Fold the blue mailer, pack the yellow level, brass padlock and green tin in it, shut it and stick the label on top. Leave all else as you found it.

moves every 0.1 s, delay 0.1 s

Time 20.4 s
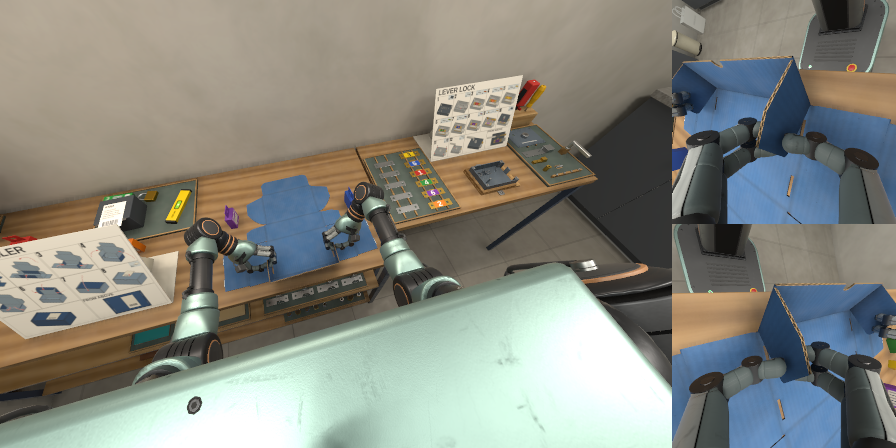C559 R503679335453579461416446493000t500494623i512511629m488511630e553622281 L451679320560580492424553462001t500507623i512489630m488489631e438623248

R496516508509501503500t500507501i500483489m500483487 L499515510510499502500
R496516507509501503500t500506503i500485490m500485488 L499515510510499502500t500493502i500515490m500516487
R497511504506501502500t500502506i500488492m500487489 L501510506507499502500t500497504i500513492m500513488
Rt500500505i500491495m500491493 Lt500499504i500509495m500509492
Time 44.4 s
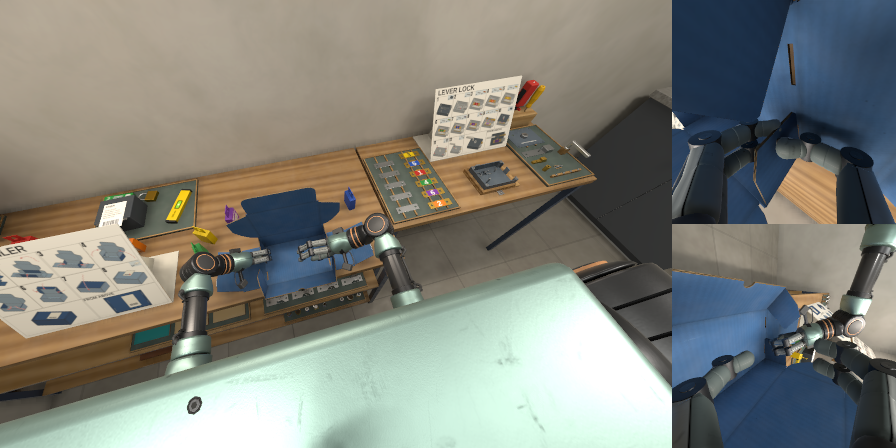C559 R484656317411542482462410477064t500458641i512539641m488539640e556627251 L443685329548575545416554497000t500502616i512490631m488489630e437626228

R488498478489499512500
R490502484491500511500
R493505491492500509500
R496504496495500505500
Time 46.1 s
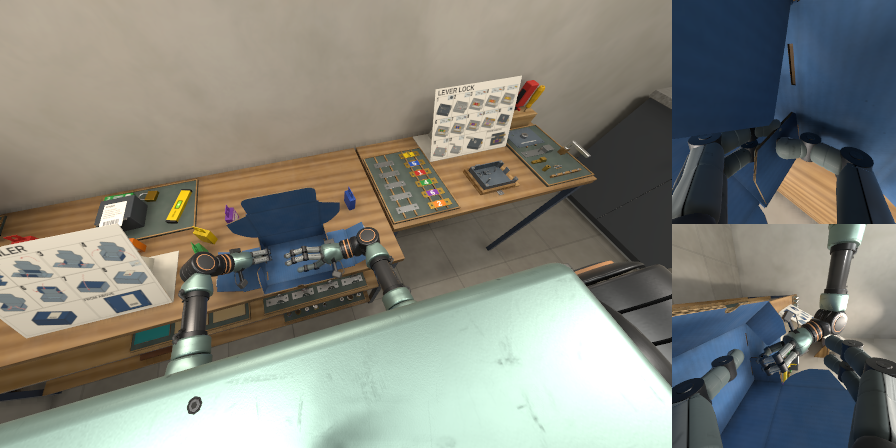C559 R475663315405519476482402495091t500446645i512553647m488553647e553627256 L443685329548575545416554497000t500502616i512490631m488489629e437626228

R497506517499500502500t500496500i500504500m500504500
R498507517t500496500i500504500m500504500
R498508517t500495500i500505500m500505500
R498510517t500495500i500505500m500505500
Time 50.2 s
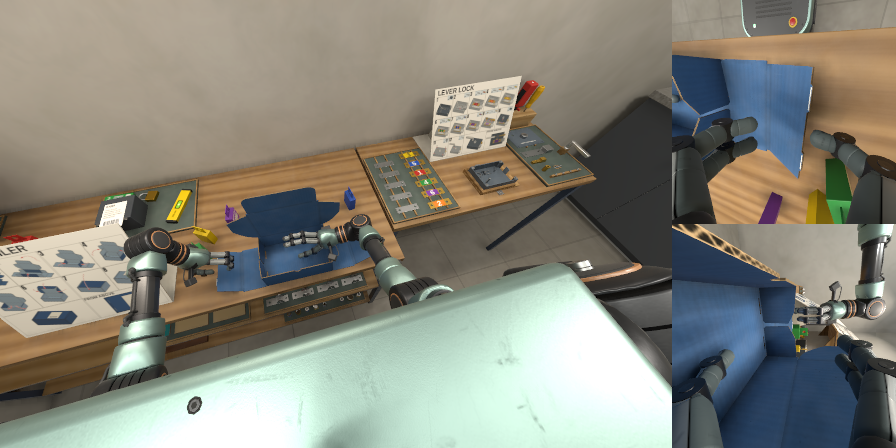C559 R472671332405522478479402495114t500435646i512566647m488566647e550623278 L411675315530595508408532477053t500535633i512466634m488465634e418621235

Rt500482494
hold
Rt500482493
L500501503
Rt500482493 L500502503
hold
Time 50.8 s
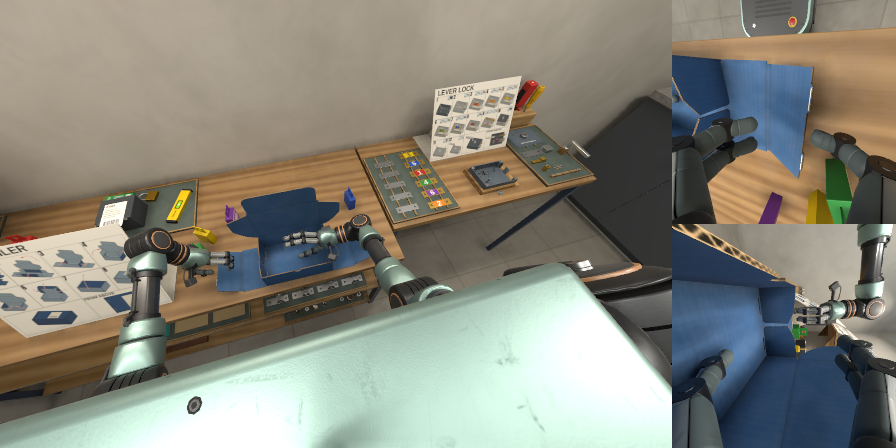C558 R472671332405521478479402495114t500435646i512566647m488566647e550623278 L411676316530595508408531477053t500535633i512466634m488465634e418621236

Rt500481493
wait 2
L500505502
L501514502499500499500
L505519503499500497500
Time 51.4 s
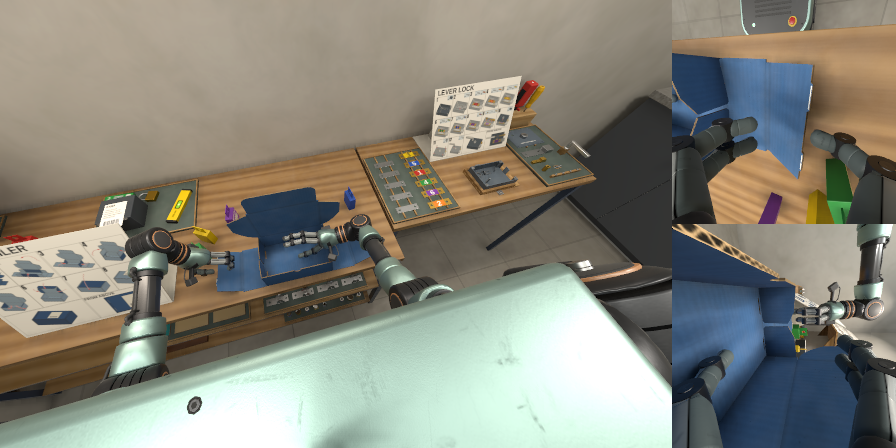C558 R472671332405521478480402495114t500434646i512566647m488566647e550623278 L411677316530595508408531477053t500535633i512466634m488465634e418621236

Rt500480493 L510518504501501495500
L515514505502500492500
L519511506502500490500
L521499506503500490500
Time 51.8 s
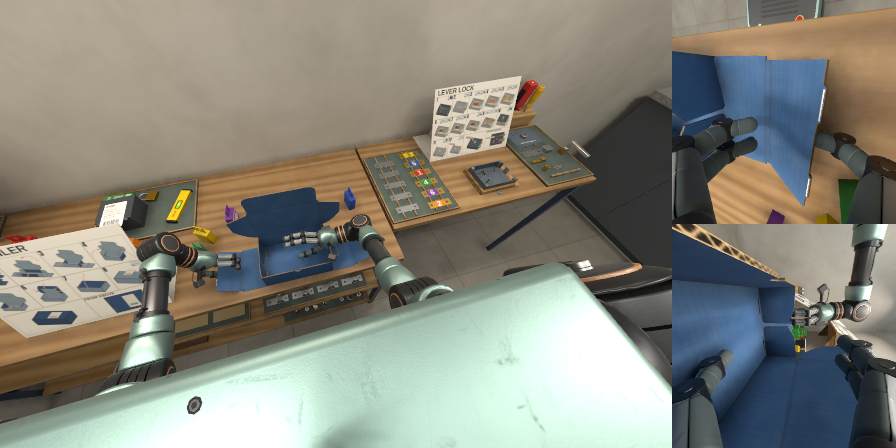C558 R472671332405521478480402495115t500434646i512566647m488566647e550623278 L415684317537592509410538477053t500535633i512466634m488465634e420621238

L521486506503500490500
L518476505502500491500
L515471505501500492500i500499501m500500501
Rt500480492 L514470505501500494500t500501502i500497503m500498503
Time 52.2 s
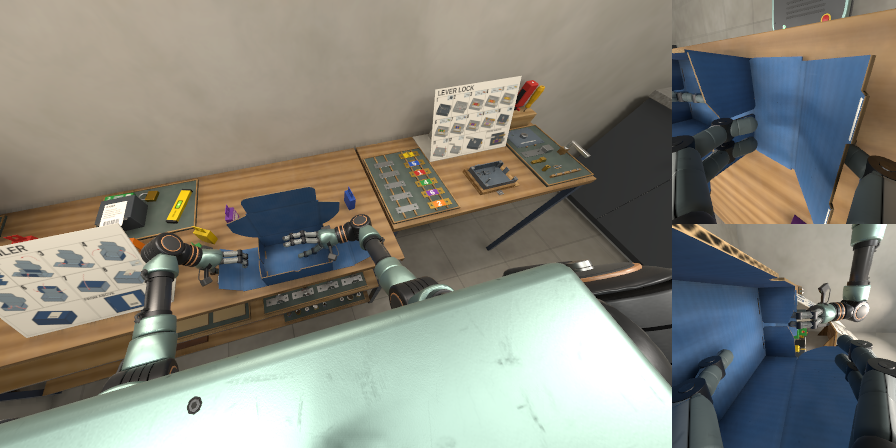C558 R472671332405521477480402495115t500434646i512566647m488566647e550623278 L424679319550586512417551479054t500536633i512466634m488465634e421622238

L515470505501500494500t500501503i500499501m500500501
L518472505502500494500t500503505i500497505m500497505
L519474506502500494500t500501503i500499502m500499502
L523475507501500493500t500501504i500495506m500495506
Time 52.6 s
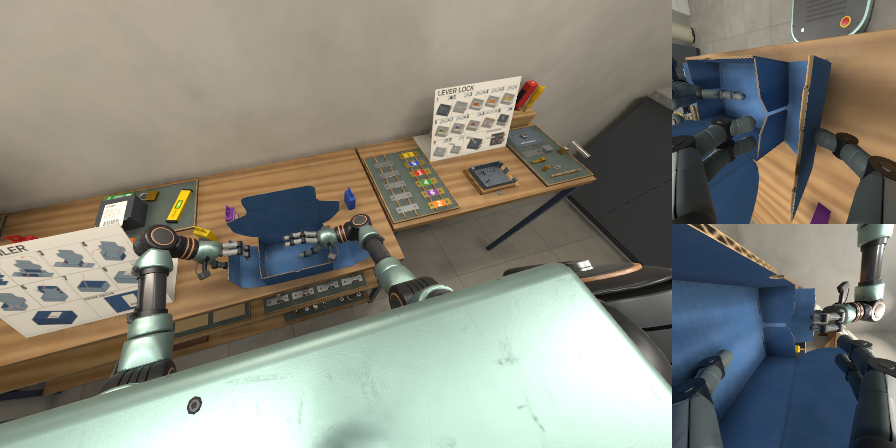C558 R472671332405521477479402495115t500433646i512566647m488566647e550623278 L430667321557581514422559480060t500541637i512463637m488464637e421622237

L525479508501500493500t500496501i500498503m500498503
L527483508501500493500t500496503i500495507m500495507
L529487509501500494500t500494501i500498503m500498503
L531491509502500494500t500498503i500496504m500496504
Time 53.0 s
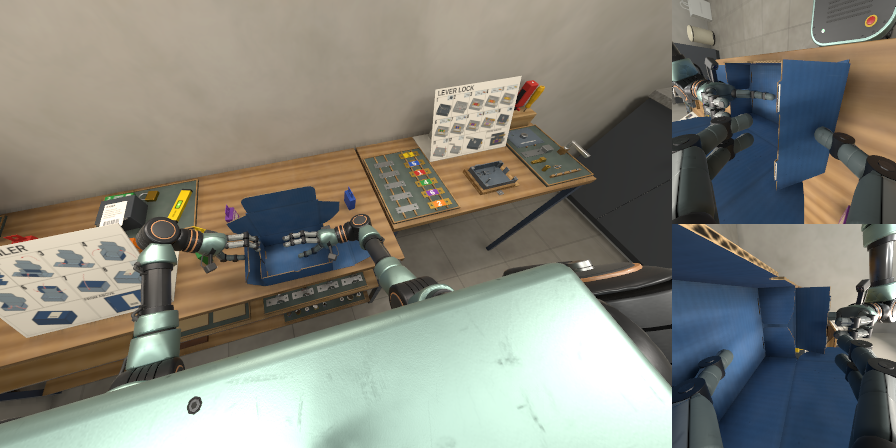C558 R472671332405521477480402494115t500434646i512566647m488566647e550623279 L440657324564575516428566481065t500541640i512458643m488459643e424623239

L532494509501500495500t500497502i500499501m500499501
L513496504501500495500t500504503i500495501m500495501
L483497497501500495500t500503502i500501500m500501500
L461504491t500510503i500494501m500494501
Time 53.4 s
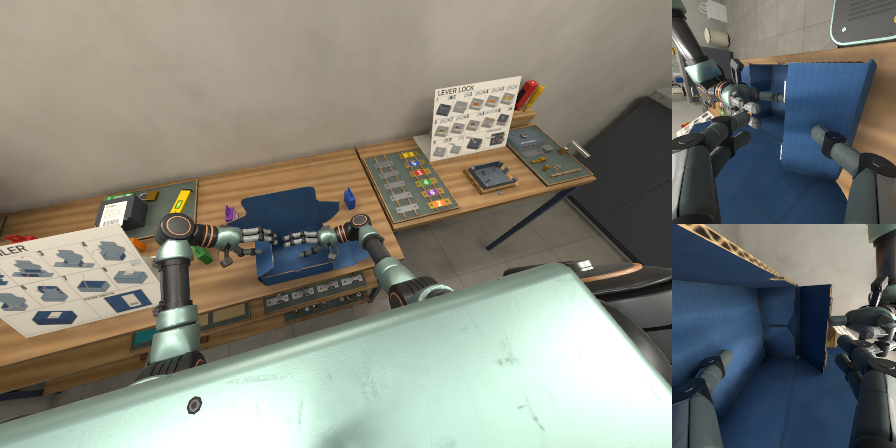C559 R471671332405521477480402495115t500434646i512566647m488566647e549623278 L451654326570570517433572483067t500539644i512455646m488455646e430624241

L455511490500500500500t500507502i500502501m500502501
L462519492499500502500t500511501i500494500m500494500
L469527494499500503500i500499500m500499500
L480532496t500512500i500492500m500492500
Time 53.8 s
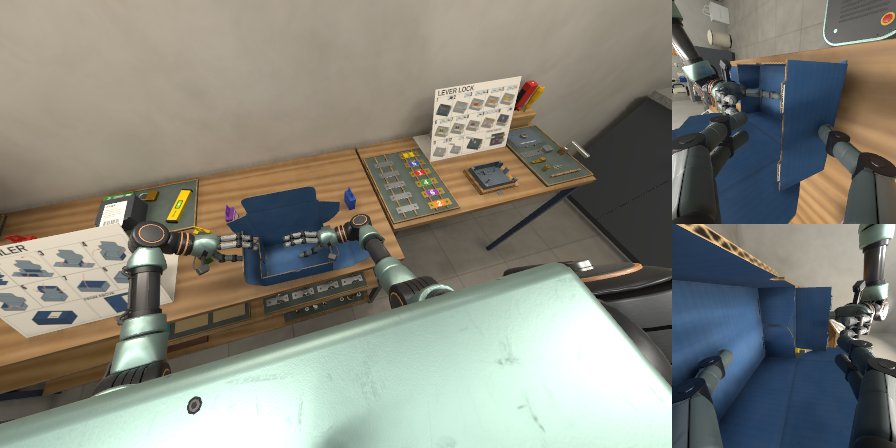C558 R472671332405521477480402494115t500434646i512566647m488566647e550623279 L435658322571569517433573483080t500549646i512452647m488452647e418620237

L491533498500500500500t500504499i500499500m500499500
L505523502501500496500t500505499i500492500m500492500
L517508506502500492500
L519494506503500488500t500502500
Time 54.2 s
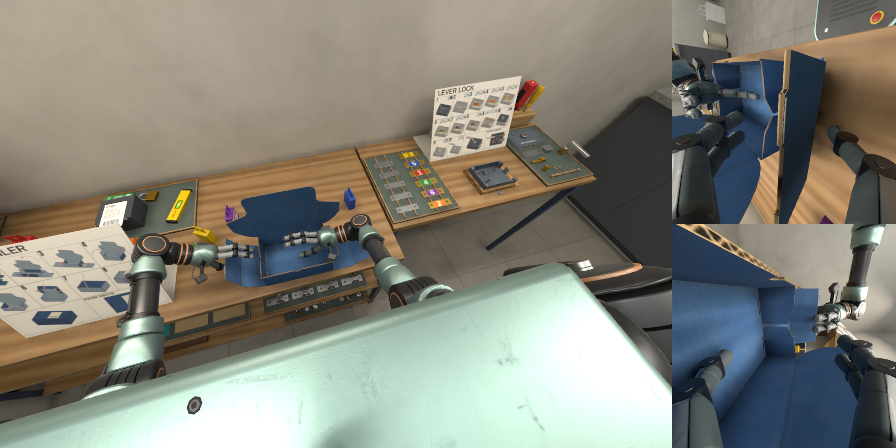C558 R472671332405521477480402495115t500434646i512566647m488566647e550623279 L430670321572568517435574483093t500558646i512447647m488447647e417620238

L516482505504500484500t500499500i500501500m500500499
L512478504505500482500t500503500i500497500m500497500
L511480504505500482500
Rt500479491 L511485504504500482500
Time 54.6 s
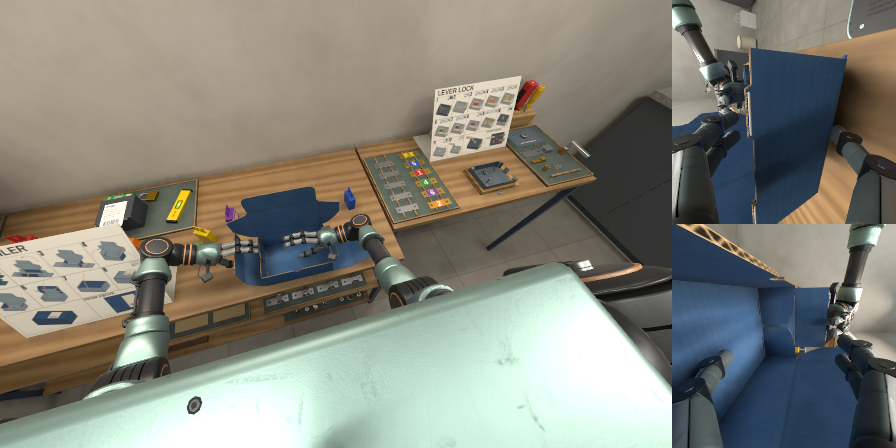C558 R472671332405521477480402495115t500434646i512566647m488566647e550623279 L437664323584550521452587488101t500560645i512442647m488442646e417620239

L512489505504500482500t500498500i500500499m500501500
L510494504503500486500t500493501i500501500
L506500503t500489502i500505501m500505501
Rt500480492 L503503501t500489501m500505501
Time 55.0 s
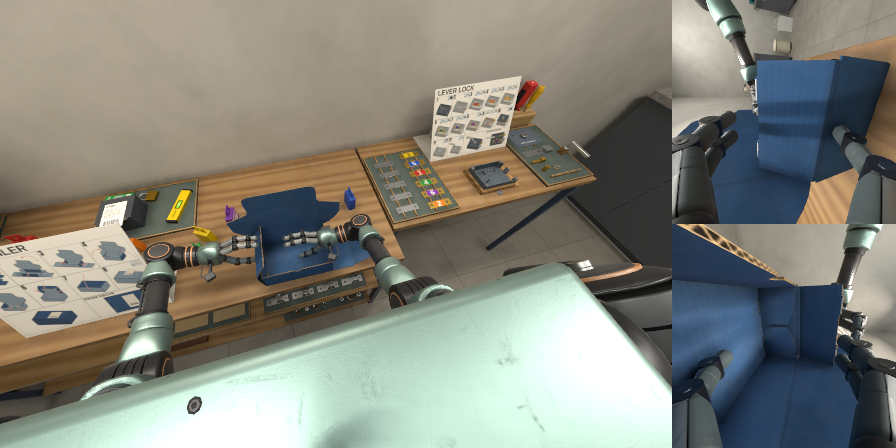C558 R472671332405521477480402495115t500433645i512566647m488566647e550623278 L442659324593527523474596493106t500563645i512441646m488441647e418620242

L503504501500500501500t500490501i500505501m500505501
L502504501t500491500m500504500
L502505501t500491501i500504500m500504500
L502505502499500501500t500490501i500505500m500505500
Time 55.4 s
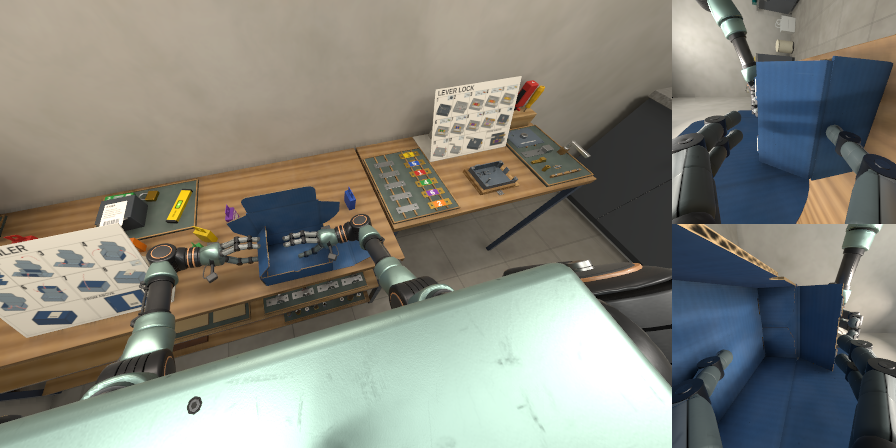C558 R472671332405521477480402495115t500433645i512566647m488566647e550623279 L442660324593527523474596494093t500556646i512445648m488446648e419620242

Rt500481493 L503505502t500490500i500506500m500506500
L504505502t500489500i500507500m500507500
L504505502500500500500t500488500i500507500m500507500
L505504502500500501500t500487499i500508499m500508499
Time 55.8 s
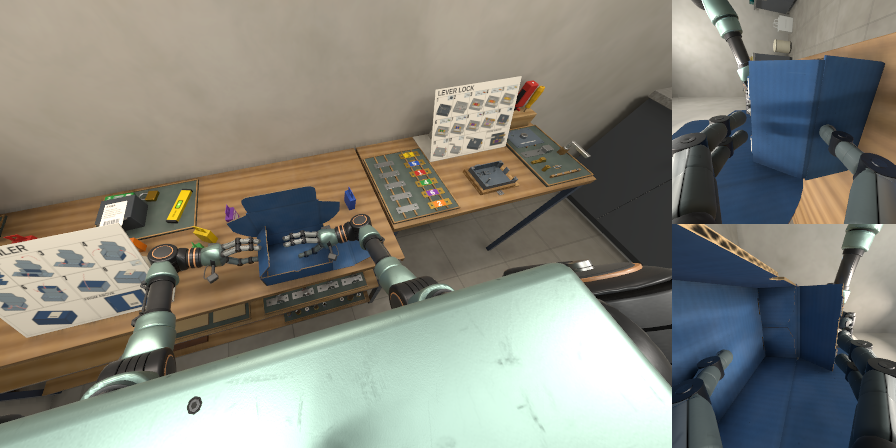C558 R472671332405521477480402494115t500434645i512566647m488566647e550623279 L442662324593529523472596493079t500548646i512452648m488452647e419620243

L505504502t500486499i500509499m500508499
L506504502500500500500t500485498i500510499m500509499
L506504502t500484496i500510499m500510499
L506504502500500499500t500485496i500508499m500508499
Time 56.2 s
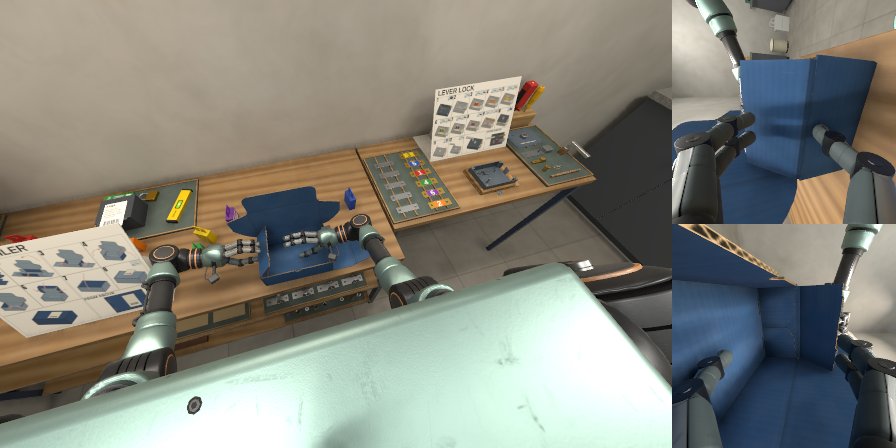C558 R472671332405521477480402495115t500434645i512566647m488566647e550623279 L442664324592531523470595492061t500540645i512462647m488462647e420620243

Rt500482494 L506503502500500499500t500486495i500506499m500506499
L507502503t500487495i500504499m500504499
L506500502500500499500t500488496i500503499m500504499
L506499502t500488496i500503499m500503499
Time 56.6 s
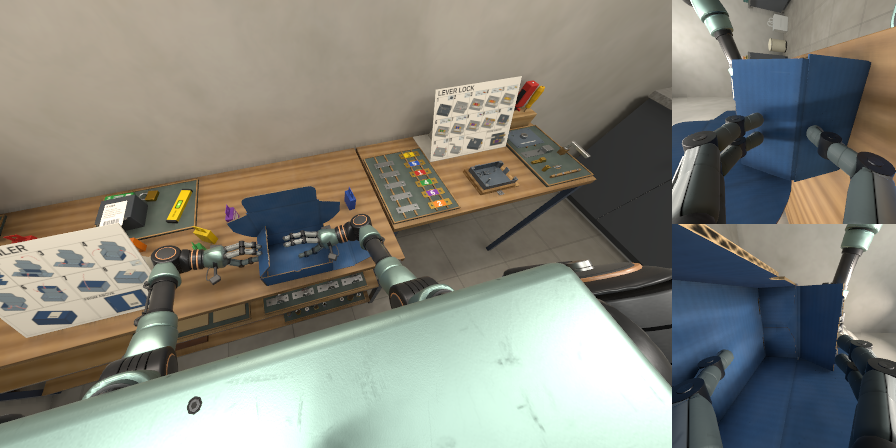C558 R472671332405521477479402495115t500434645i512566647m488566647e550623278 L442666324592532523469595492046t500533642i512470645m488470645e420620243

Li500503499m500503499
Lt500489497i500503499m500503499
Lt500489497m500503499
Rt500481493 Lt500489497i500502499
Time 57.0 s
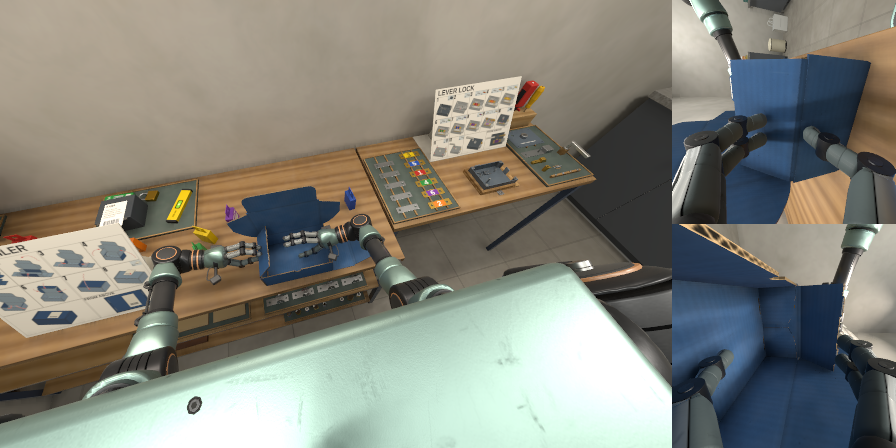C558 R472671332405522477479402495115t500434646i512566647m488566647e550623278 L442666324592532523469595492037t500529639i512474644m488475644e420620243

Lt500489496i500502499m500502499
Li500503499m500502499
Lt500490497m500502499
Lt500491497i500503499m500502499
Lt500491497m500502499
Lt500491497i500502499m500503499
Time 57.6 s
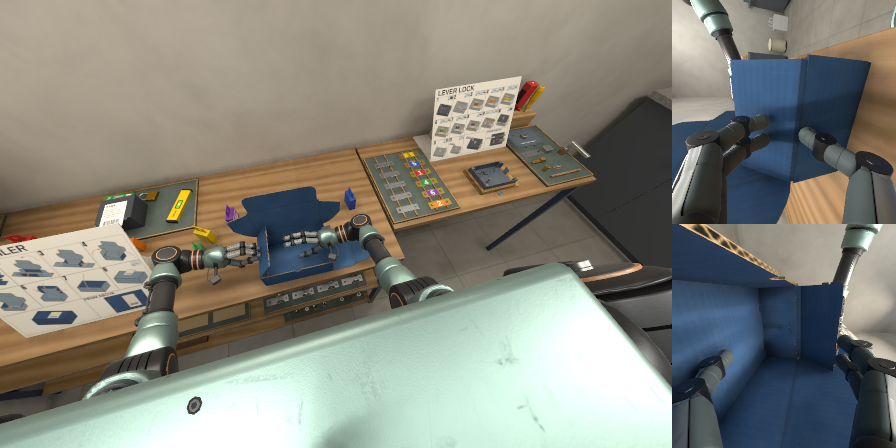C558 R472671332405522477479402495115t500434646i512566647m488566647e550623278 L442666324592532523469595492029t500523637i512478643m488478642e420620243

Lt500491497i500502499
Lt500491497i500502499m500502499
Lt500492497i500502499m500502499
Lt500492497i500502499m500502499
Lt500493497i500502499m500502499
hold
Lt500498499i500498500m500498500
Lt500515501i500492490m500492490
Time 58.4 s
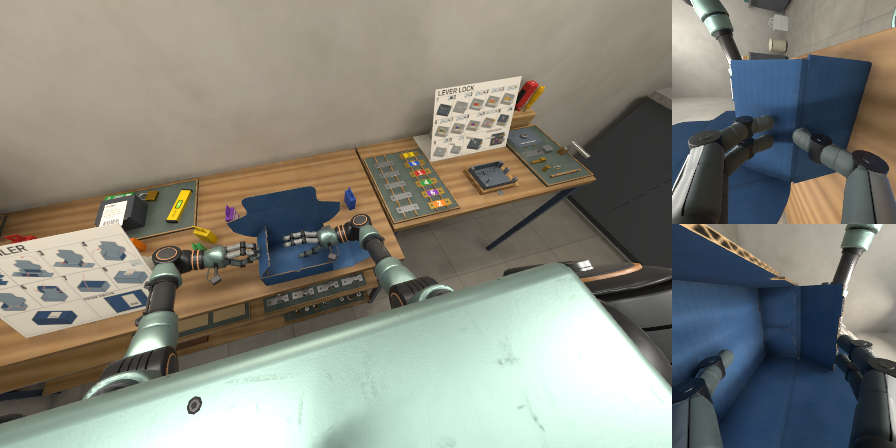C558 R472671332405521477479402495115t500434646i512566647m488566647e550623278 L442666324592531523470595492019t500518634i512482641m488482640e420620243

Lt500519495i500484493m500484493
Lt500527502i500483500m500482500
Lt500526505
Lt500507505
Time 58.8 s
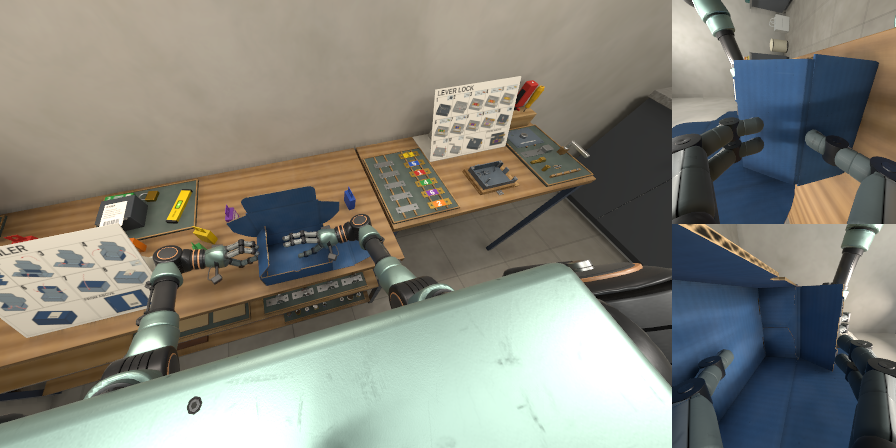C558 R472671332405521477480402494115t500434646i512566647m488566647e550623279 L443665324592531523470595492049t500535633i512469635m488469635e420620243

Lt500497502m500498501
L500500501t500492500i500499500
Lt500492499
Lt500493498
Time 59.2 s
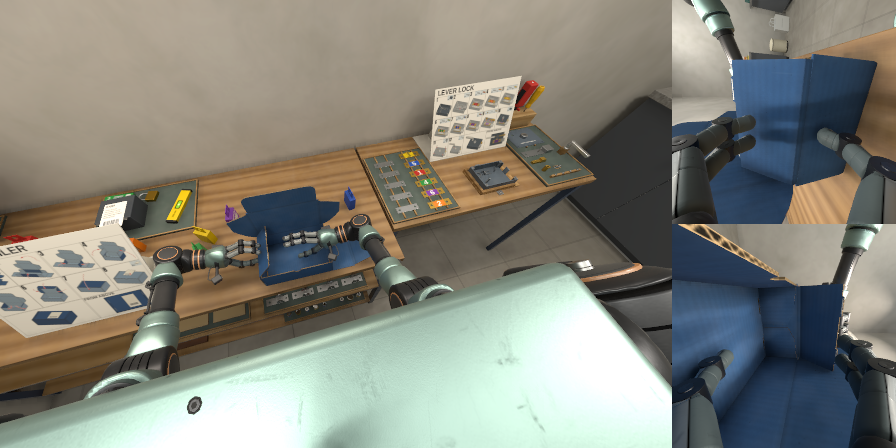C558 R472671332405521477479402494115t500434646i512566647m488566647e550623278 L443666324592531523470595492063t500543638i512463638m488462638e420620243

hold
Rt500481492
L503500502499500505500t500498500
L504501502497500512500
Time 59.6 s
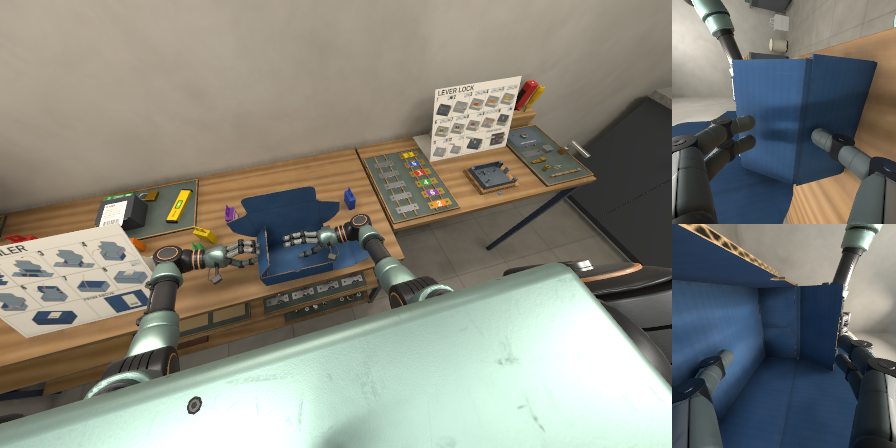C558 R472671332405521477479402494115t500434646i512566647m488566647e550623278 L443665324592531523470595492058t500537636i512463638m488462638e420620243

L506501502496500516500t500499501
L506502502495500518500t500500501
L506502502495500518500t500502501
Rt500482494 L505502502495500518500
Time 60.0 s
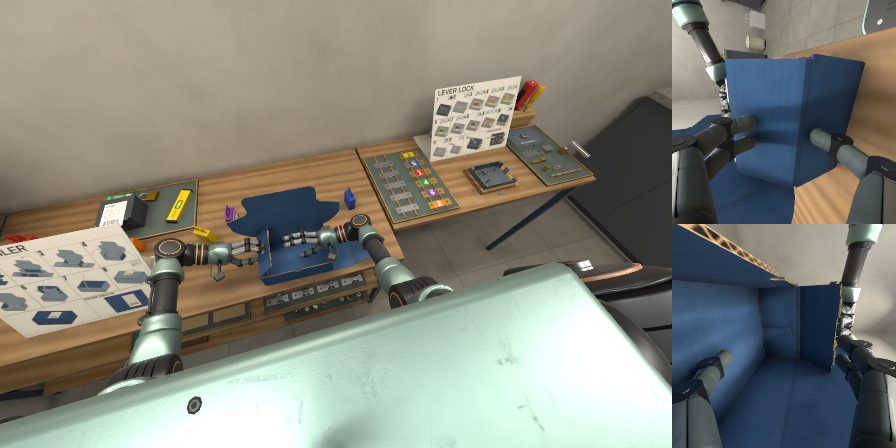C558 R472671332405521477480402494115t500434645i512566647m488566647e550623279 L444666324584551521451586487057t500536636i512463638m488462638e423622240

L504503502495500518500
L504505502495500518500t500501500
L503506502495501518500t500501500
L503507502496501518500
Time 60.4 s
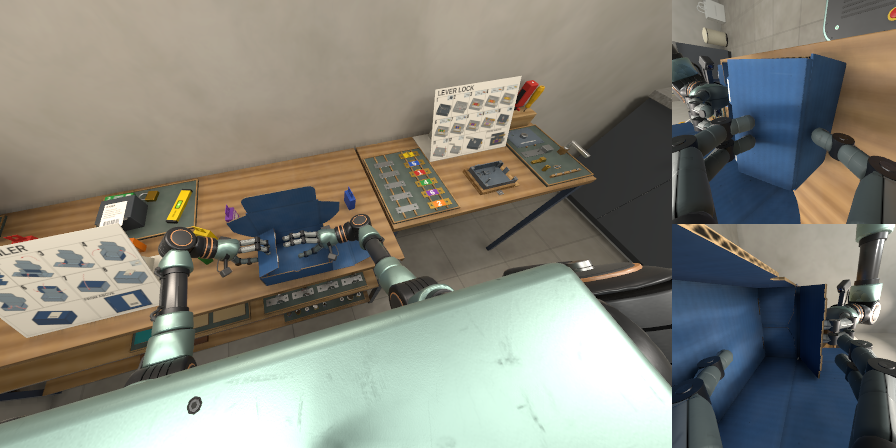C558 R472671332405521477480402494115t500434645i512566647m488566647e550623279 L446668325567572517430570482059t500538637i512462638m488462638e429624240

L503509502496500518500
L503512502495500517500
L501518501496500512500i500500501
Rt500483494 L499525501498500507500m500501500
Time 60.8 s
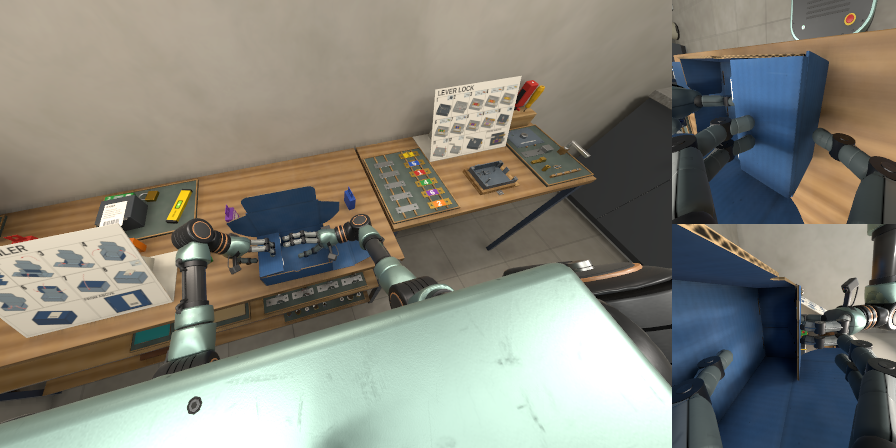C558 R472671332405521477480402494115t500434645i512566647m488566647e550623279 L446672325547587512415549479060t500539637i512462638m488462638e439625242

L498525500t500498498i500501500
L499517500t500495499i500505499m500504500
L499511501500500501500
L499510501
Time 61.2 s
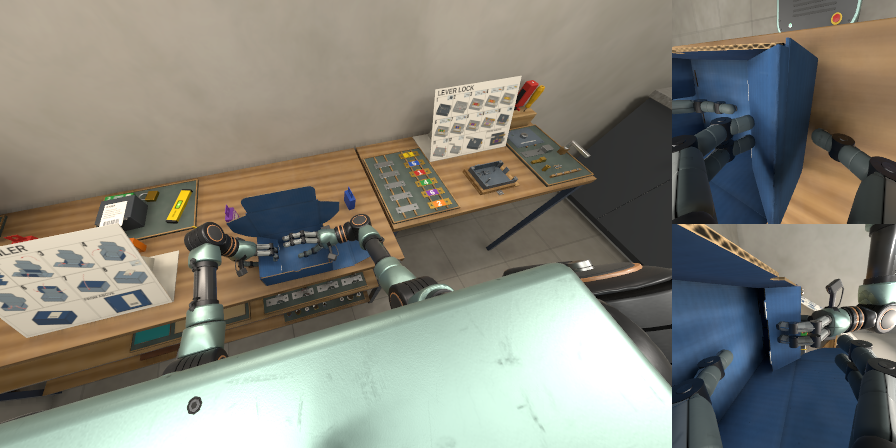C558 R472671332405521477480402494115t500434645i512566647m488566647e550623278 L446681325542590510413543478057t500537636i512463638m488463638e442625243

L499509501t500498500
L498507500i500502500m500503500
L498505501500500498500t500498499i500503499m500503499
Rt500483495 L497504501501500497500t500497499i500503499m500504499
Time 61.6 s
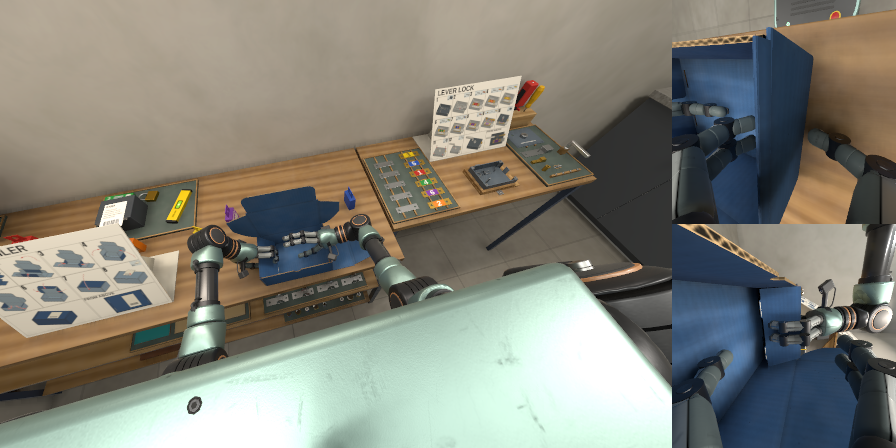C558 R472671332405521477480402494115t500434645i512566647m488566647e549623278 L445684325542590510412543478051t500533636i512465637m488465638e442625243

L497503500501500497500t500497498i500504498m500504498
L497503500501500497500t500497498
Rt500483494 L498502500500500497500t500497498i500504498m500504498
L497500500500500498500i500504498m500504498
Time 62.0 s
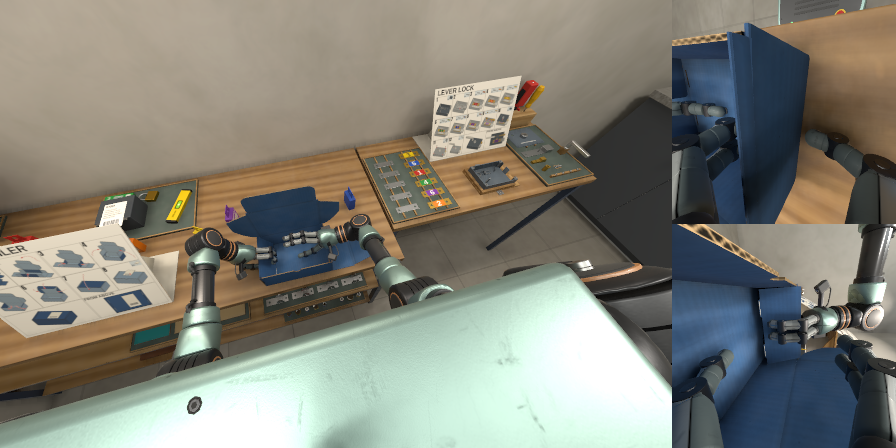C559 R472671332405521477480402494115t500434646i512566647m488566647e549623278 L444685324546588511414547479045t500530634i512468636m488468637e439625242

Rt500483493 Lt500497499i500505498m500505498
L497500501500500499500t500497498i500505497m500505497
L496499501500500498500t500493494i500511492m500511491
Lt500493494i500511493m500511492
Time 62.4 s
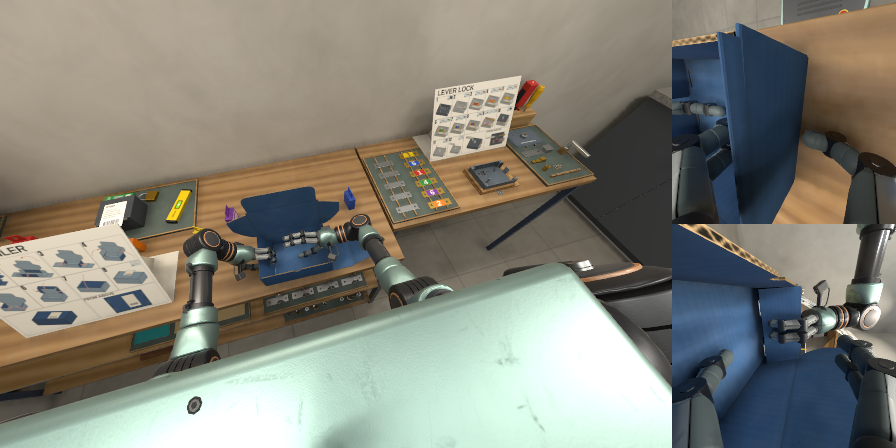C559 R472671332405521477480402494115t500434646i512566647m488566647e549623278 L444685324548587511415549479040t500526632i512469635m488469636e438625242

Rt500483493 L496498500501500499500t500494496i500510494m500510494
L496498500t500494498i500511495m500511495
L496497500i500511496m500511496
L496497500t500496499i500511495
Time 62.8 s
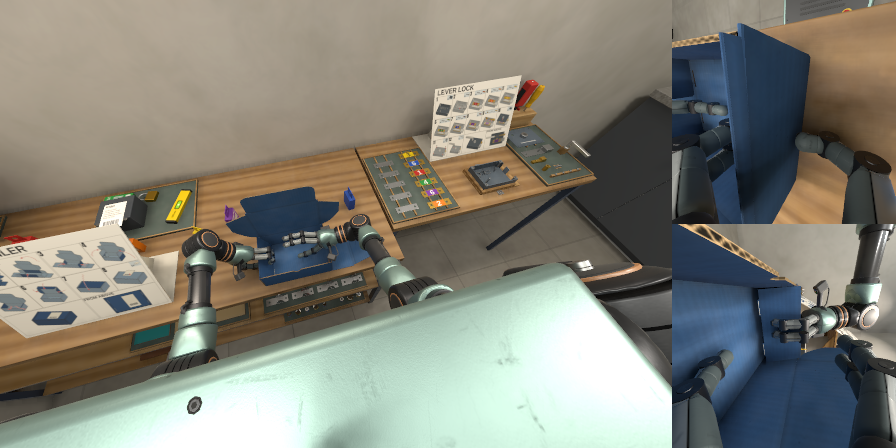C559 R471671332405521477480402494115t500434645i512566647m488566647e549623278 L444685324549586512416551479028t500519626i512474631m488474631e437625242

L497496500500500499500t500495498i500511495m500511495
Rt500483494 L497496500t500494498i500512495m500512495
L497496500t500493497i500513495m500512495
Lt500491496m500513495
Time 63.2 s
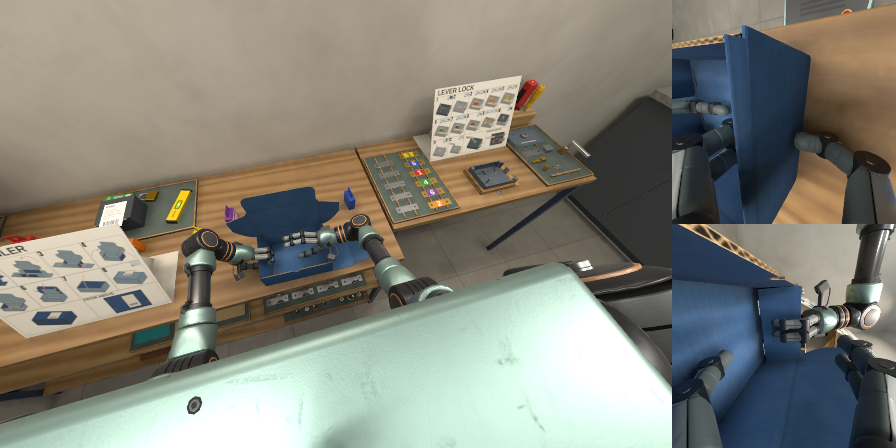C559 R471671332405521477479402495115t500434645i512566647m488566647e549623278 L444684324549586512416551479026t500519627i512476631m488476631e437625242

Lt500490495i500513494m500513494
Lt500489494i500513493m500513493
L497498500i500513493m500513493
L498500501t500489494i500514493m500514493
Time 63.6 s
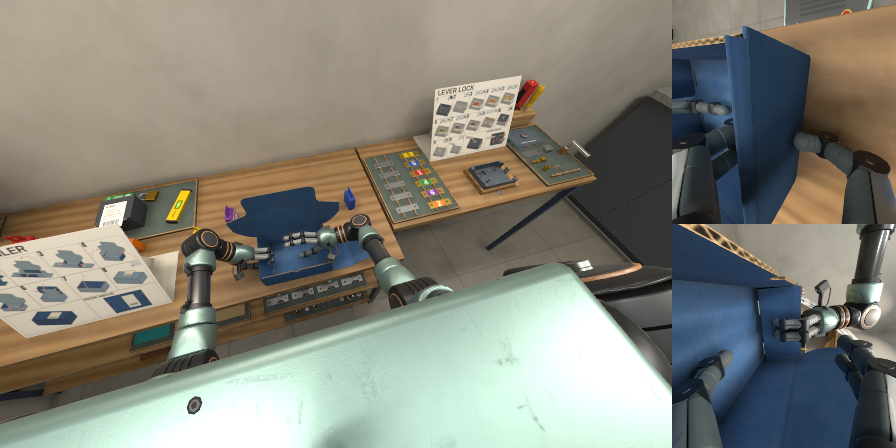C559 R471671332405521477479402495115t500434645i512566647m488566647e549623278 L444684324549586512416550479024t500518628i512477632m488477632e437625242

Rt500483495 L499502501t500488494i500515493m500515493
L500503501
L501504501t500488494i500514493m500514493
L502505501
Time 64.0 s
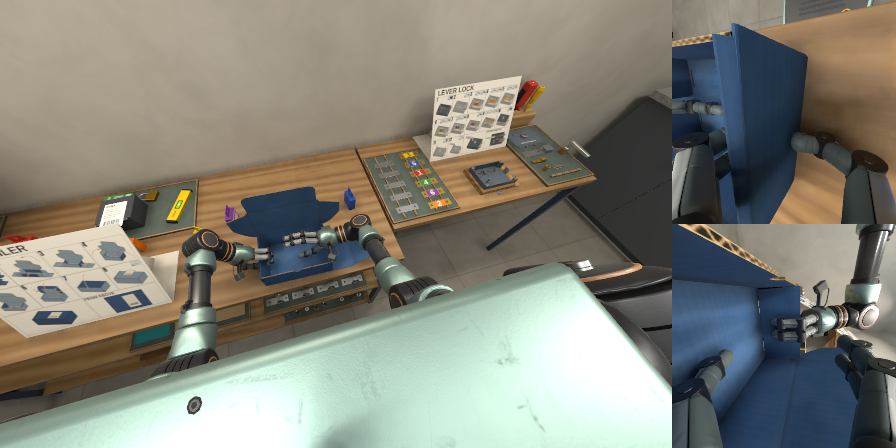C558 R472671332405521477479402494115t500434646i512566647m488566647e550623278 L444685324549586512416550479017t500515626i512481631m488481631e437625242

L502505501t500488495i500513494m500512494
hold
Lt500488496i500512495m500512495
hold
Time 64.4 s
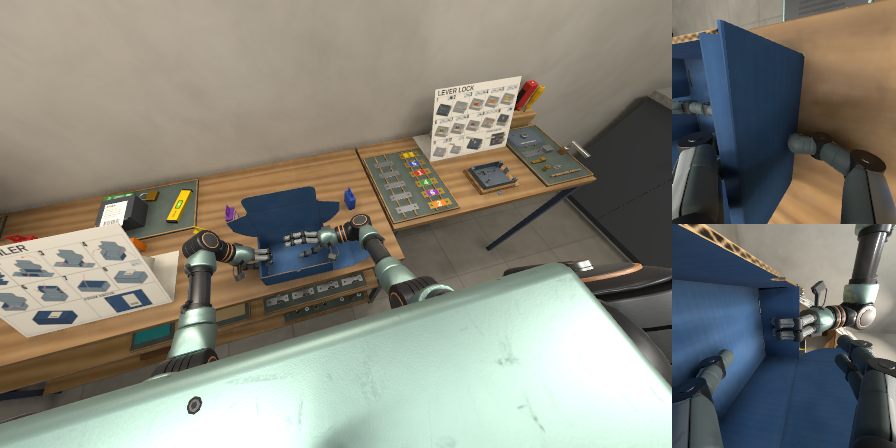C558 R472671332405521477480402494115t500434646i512566647m488566647e550623279 L444686324549586512416551479011t500512624i512485629m488485629e437625243

Rt500483493
L504503502t500488495i500512495m500512495
hold
hold
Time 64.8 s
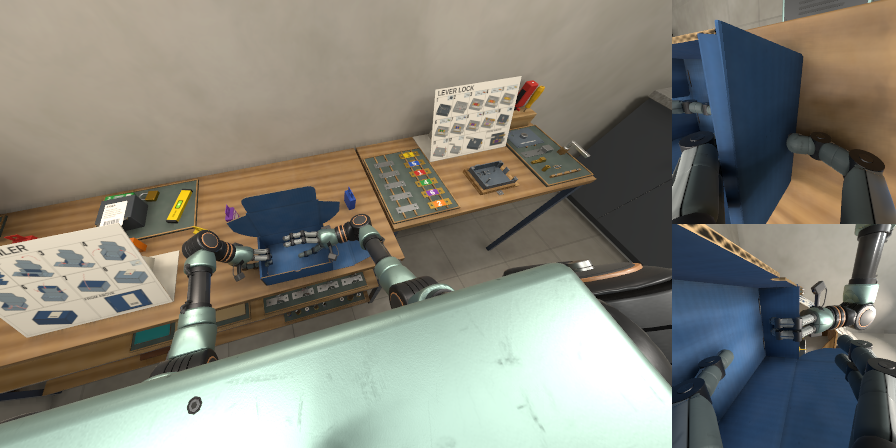C558 R472671332405521477480402494115t500434645i512566647m488566647e550623279 L443686325549586512416550479009t500511624i512486629m488486629e437625243

L504502502
Lt500490496i500510495m500510495
Lt500493497i500508496m500508496
L503501502501500499500t500496499i500504499m500504499
L503500502503500499500t500499500i500501500m500501500
L502499503508500500500t500499500
L501498504514500502500m500501499
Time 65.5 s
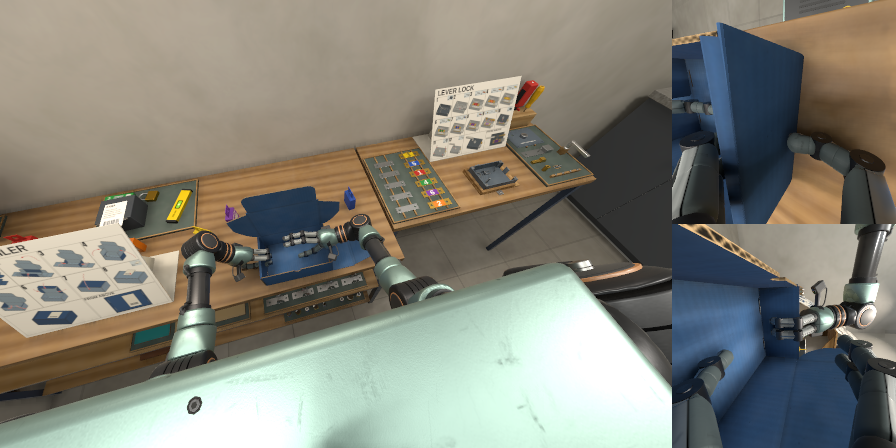C558 R472671332405521477480402494115t500434645i512566647m488566647e550623279 L443686324549586514416551480010t500512625i512485630m488485630e437625241

Rt500483494 L500496505518500502500i500501499m500501499
L500494506519500502500
L499494506519500503500t500498499i500502499
L499494505519500503500
